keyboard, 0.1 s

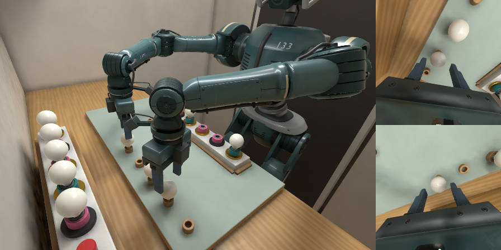R -182 356 536, 0 100 0, 44 0 -90, 59. L -28 355 333, 0 100 0, 55 0 83, 59. Base. Camera 1287, 3 52 85, 100 -5 0

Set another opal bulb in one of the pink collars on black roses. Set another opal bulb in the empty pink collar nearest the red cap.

R> f10 L> f9
